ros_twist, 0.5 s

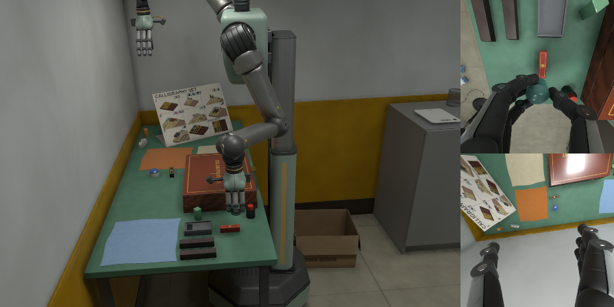R 474 -103 561, 0 0 -100, 0 100 0, 126, tips 0 -75 145, 23 74 147, 0 74 147, -23 74 147. L 99 504 111, 0 0 -100, 2 -100 0, 32, tips 0 26 145, 23 -7 146, 0 -24 146, -23 -10 147. Base. Camera 79 1654 858, 2 -91 -42, -100 -1 -4

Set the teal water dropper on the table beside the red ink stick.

right_twist: {linear: {x: 0.000, y: -0.001, z: 0.000}, angular: {x: 0.00, y: 0.00, z: 0.00}}
right_gripper: {position: 0.126}
right_thumb: {thumb_x: 0.000, thumb_y: 0.000, thumb_z: 0.000}
right_index: {index_x: 0.000, index_y: 0.000, index_z: 0.000}
right_middle: {middle_x: 0.000, middle_y: 0.000, middle_z: 0.000}
right_ring: {ring_x: 0.000, ring_y: 0.000, ring_z: 0.000}
left_twist: {linear: {x: -0.108, y: 0.007, z: -0.108}, angular: {x: 0.01, y: 0.00, z: 0.12}}
left_gripper: {position: 0.017}
left_thumb: {thumb_x: 0.000, thumb_y: 0.000, thumb_z: 0.000}
left_index: {index_x: 0.000, index_y: 0.000, index_z: 0.000}
left_middle: {middle_x: 0.000, middle_y: 0.000, middle_z: 0.000}
left_ring: {ring_x: 0.000, ring_y: 0.000, ring_z: 0.000}
cmd_vel: {linear: {x: 0.000, y: 0.000}, angular: {z: 0.000}}
